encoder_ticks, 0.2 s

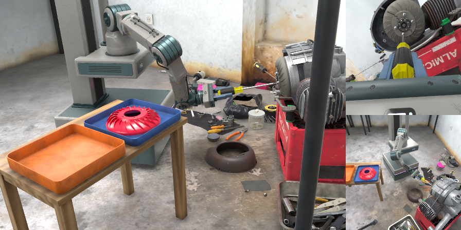R joints 41 98 25 110 -53 -99 -12, 567 -10 334, 97 13 18, 20 -88 -44, 31. Torso joints 124. Base. Camera 746 -1589 952, -25 87 -42, 97 25 -6
2519,3167,2338,3302,1449,927,1910,31,124,0,0,2048

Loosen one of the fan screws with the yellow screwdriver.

2468,3139,2300,3303,1496,887,1622,21,125,0,0,2048
